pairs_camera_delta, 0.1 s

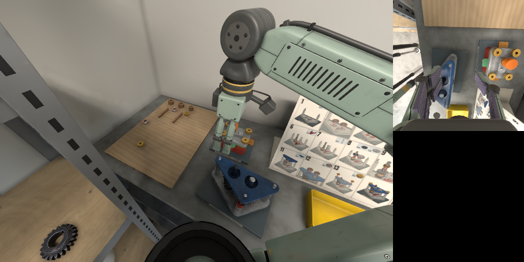R 85 18 411, 0 73 69, 44 -62 65, 70. Base. Head 3 44. Camera 493, 0 -72 -69

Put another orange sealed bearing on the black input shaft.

position x=-27 y=-27 z=+42 rotation rx=+0.5 ry=-2.5 rz=-2.4 grip=-25 | base forward=+0 left=+0 turn_left=+0.0
